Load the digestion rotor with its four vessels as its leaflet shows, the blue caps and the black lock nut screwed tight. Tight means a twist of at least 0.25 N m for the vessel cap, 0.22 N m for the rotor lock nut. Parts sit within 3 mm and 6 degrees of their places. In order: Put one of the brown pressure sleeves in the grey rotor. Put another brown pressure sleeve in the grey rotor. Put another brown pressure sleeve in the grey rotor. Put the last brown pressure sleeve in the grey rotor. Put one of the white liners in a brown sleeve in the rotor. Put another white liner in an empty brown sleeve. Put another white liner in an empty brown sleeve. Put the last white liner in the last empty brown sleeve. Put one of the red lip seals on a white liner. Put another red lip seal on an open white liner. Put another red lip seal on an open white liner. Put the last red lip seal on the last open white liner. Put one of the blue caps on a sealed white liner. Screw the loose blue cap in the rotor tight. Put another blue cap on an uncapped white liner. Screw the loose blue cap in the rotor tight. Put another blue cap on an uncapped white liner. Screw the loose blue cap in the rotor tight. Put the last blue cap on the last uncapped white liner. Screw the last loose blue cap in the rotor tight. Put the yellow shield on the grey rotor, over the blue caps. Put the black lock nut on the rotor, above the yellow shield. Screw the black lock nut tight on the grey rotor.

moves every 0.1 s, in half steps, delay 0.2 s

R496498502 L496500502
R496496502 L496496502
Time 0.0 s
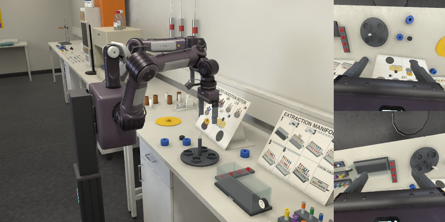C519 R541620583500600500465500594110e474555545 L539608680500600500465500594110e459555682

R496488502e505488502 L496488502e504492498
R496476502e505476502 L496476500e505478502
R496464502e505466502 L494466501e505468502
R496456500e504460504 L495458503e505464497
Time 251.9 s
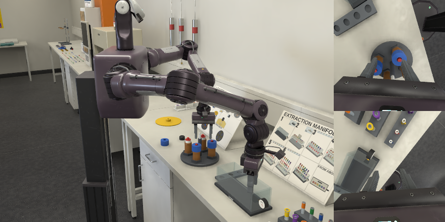C519 R573661511500600500455500411053e508559491 L538662630500600500401500512060e526562695

L487496496
L496498500
hold
hold
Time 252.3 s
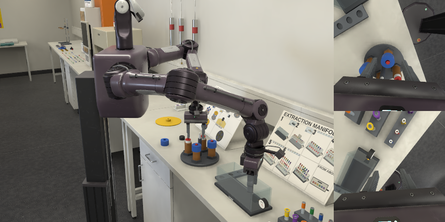C519 R573661511500600500455500411053e508559491 L532661628500600500401500512060e527562695

B499502499
B495507497
B489515493
B483523489
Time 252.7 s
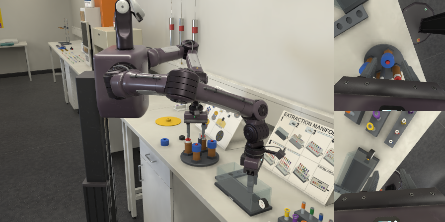C519 R572661511500600500455500411053e507559492 L532661628500600500401500512060e526562696

B477530486
B472537484
B469543481
B466547478
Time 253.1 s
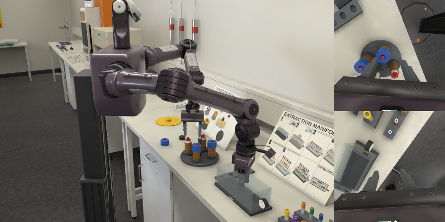C519 R562661518500600500451500413053e494559503 L526661636500600500401500516060e522562706

B463550476
B461553476
B461555475
B461555475
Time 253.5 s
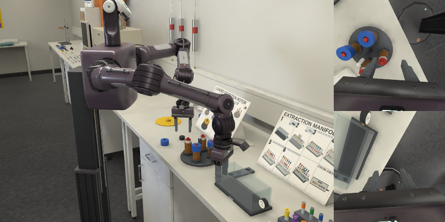C519 R543661533500600500446500416053e473559523 L515661653500600500403500522060e516562723

L499500503 B461554475
B462552477
B465548478
B469543480
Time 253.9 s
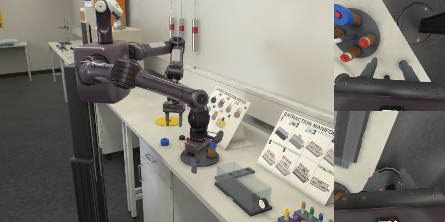C519 R523661552500600500439500420053e453559546 L504661674500600500405500530060e510562743

B472538482
B476532485
B481525489
B487517492
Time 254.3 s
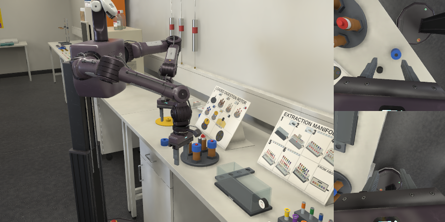C519 R508661567500600500435500424053e440559564 L497661690500600500406500535060e507562757

B493509495
hold
hold
hold
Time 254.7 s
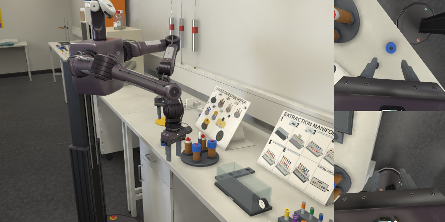C519 R503660573500600500433500426053e436559570 L494661696500600500407500537060e507562761

hold
hold
hold
hold
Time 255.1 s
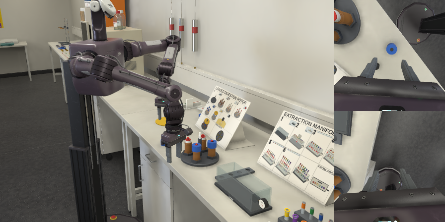C519 R503661571500600500433500426053e435559569 L494661694500600500407500537060e507562761

hold
hold
hold
L496510502500482500512
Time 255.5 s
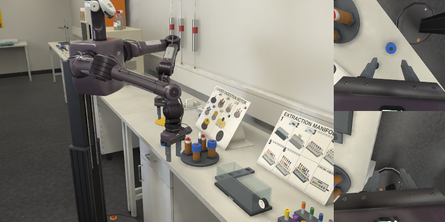C519 R503661572500600500433500426053e436559569 L494661695500600500407500537060e507562761

L496522504500462500500
L494534505500444500500
L495544507499428498500
L495552507500416500500
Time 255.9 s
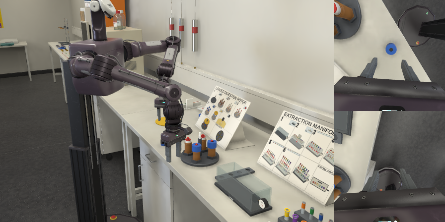C519 R503661572500600500433500426053e435559569 L494664695499600500402499519060e507566761

L494556505500410500500
L493556504499410498500e500538496
L492554506499410498500
L494548505500420500500
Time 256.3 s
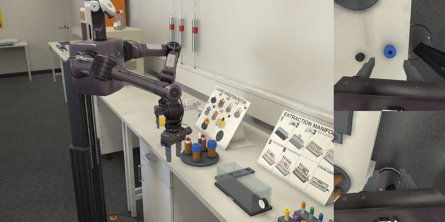C519 R503661572500600500433500426053e436559569 L493676696500600500410500456072e507575760

L497542504500432500500
L498532501499454498500
L496524502500476500500
L498512501500490500500
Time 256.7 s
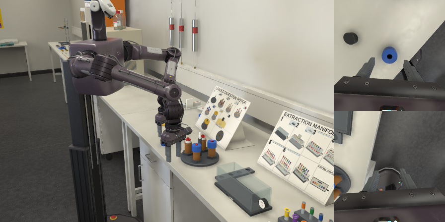C519 R503661572500600500433500426053e436559569 L492687697500600500448500415072e506582760

hold
hold
hold
L498516501
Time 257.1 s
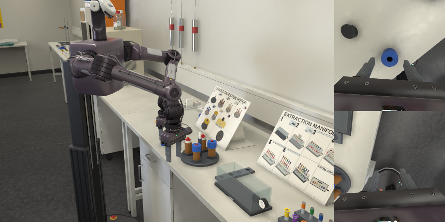C519 R503661572500600500433500426053e436559569 L492689696500600500454500411072e506584760

L498534501
L498538501
L498530501499500498460
L499516503497500499460
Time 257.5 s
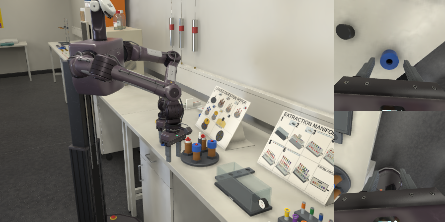C519 R503661572500600500433500426053e436559569 L492695696500600500454500411072e505587759

L498504501498500501460
hold
L498498501500500500460
L499498503500500500460
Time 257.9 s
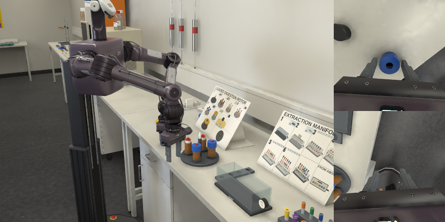C519 R503661572500600500433500426053e436559569 L492697696500600500454500411047e505588759

L499496503500498500490
L500484500500488500490
L501472497500476500490
L508460494500460500500
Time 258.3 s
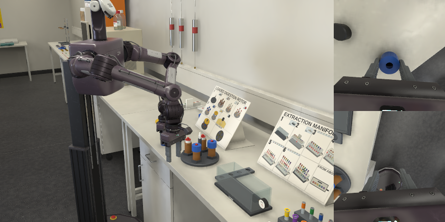C519 R503661572500600500433500426053e436559569 L493696696500600500458499409047e505587759

L516452487500444500500e504484496
L523450479502434499500
L528450475502428499500
L530450471500426500500
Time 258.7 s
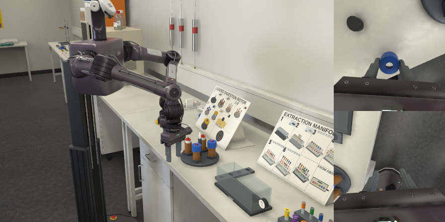C519 R503661572500600500433500426053e436559569 L496686693500600500496500400047e506584759

L530452471500428500500e510484479
L532456470500428500500e513472469
L535458467500428500500e515462463
L536462464500428500500e513464460
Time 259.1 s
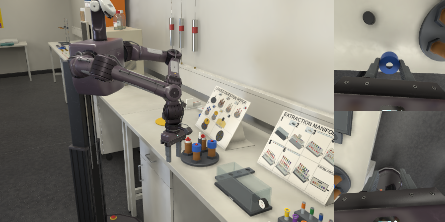C519 R503661572500600500433500426053e436559569 L503676686500600500549500413047e507581755

L536468460500428500500e511472454
L533474454500426500500e509480446
L531478451500426500500e507480443
L530478449499428498500e504482442
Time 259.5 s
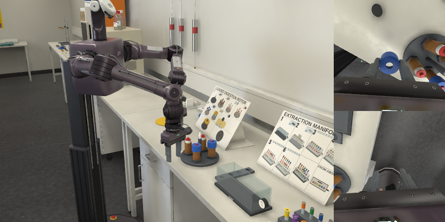C519 R503661572500600500433500426053e435559569 L512669677500600500588500452047e510574746

L530478449499428498500e503480440
L528482450499428498500e500470437
L528484450500428500500e497478437
L526492453498434501500e494494445
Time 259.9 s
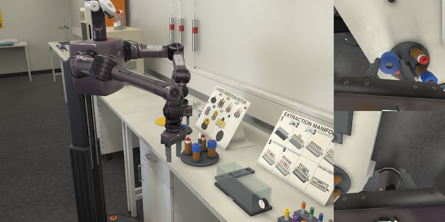C519 R503661572500600500433500426053e435559569 L519665665500600501600500506047e510569734

L520506463500446500500e494500447
L514516475499468498500e494504458
L507520487e497510472
L501514497
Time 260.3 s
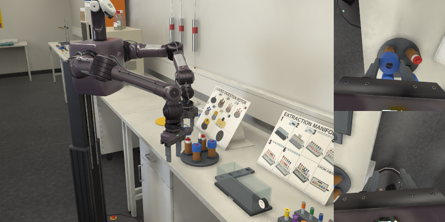C519 R503661571500600500433500426053e435559569 L524666656500600501590500544047e509567723

hold
L498498505500498500500
L497498504
hold
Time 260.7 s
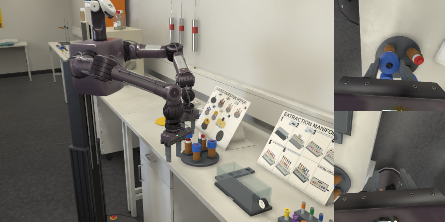C519 R503661572500600500433500426053e435559569 L524668656500600500589500545047e509568722

hold
L499500503
L499502503
L497506504
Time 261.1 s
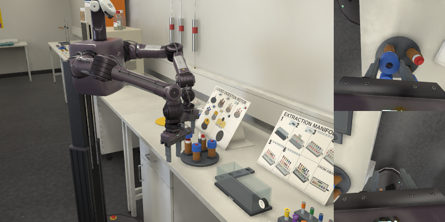C519 R503661571500600500433500426053e435559569 L524668655500600501589500545047e509569722

L497510504
L497518504
L499522503
L499524503
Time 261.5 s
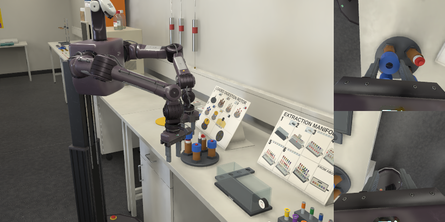C519 R503661572500600500433500426053e435559569 L524671656500600501589500545047e508570721

L499522503
L497518504
L497510504
hold
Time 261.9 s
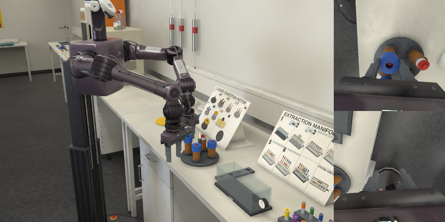C519 R503661572500600500433500426053e435559569 L524676655500600501589500545047e508573720

hold
hold
L499502503500524500500
L499502503500552500500
